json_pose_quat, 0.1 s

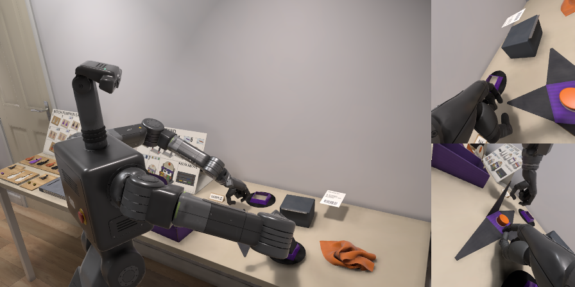R 472 -152 -2, 7 14 -99, 41 90 15, 0, tips 33 78 95, 29 110 121, 6 40 64, -10 37 59, -22 38 55. L 551 65 46, -2 7 -100, -98 20 3, 13, tips 17 -28 107, 17 -67 108, 6 -44 74, -10 -40 66, -22 -39 59. Base. Camera -288 -956 867, 55 75 -38, 79 -61 -7
{"right": {"position": [0.472, -0.152, -0.002], "rotation": [0.017, 0.213, 0.974, 0.075], "gripper": 0.000, "thumb": [0.033, 0.078, 0.095], "index": [0.029, 0.110, 0.121], "middle": [0.006, 0.040, 0.064], "ring": [-0.010, 0.037, 0.059], "little": [-0.022, 0.038, 0.055]}, "left": {"position": [0.551, 0.065, 0.046], "rotation": [0.017, -0.631, 0.775, 0.032], "gripper": 0.013, "thumb": [0.017, -0.028, 0.107], "index": [0.017, -0.067, 0.108], "middle": [0.006, -0.044, 0.074], "ring": [-0.010, -0.040, 0.066], "little": [-0.022, -0.039, 0.059]}, "base": [0.000, 0.000, 0.000]}

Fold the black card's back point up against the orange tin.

{"right": {"position": [0.469, -0.153, -0.009], "rotation": [0.015, 0.211, 0.975, 0.061], "thumb": [0.032, 0.079, 0.095], "index": [0.029, 0.103, 0.124], "little": [-0.022, 0.038, 0.054]}, "left": {"position": [0.564, 0.062, 0.033], "rotation": [0.042, -0.557, 0.829, 0.029], "index": [0.017, -0.066, 0.108], "middle": [0.007, -0.044, 0.074]}}
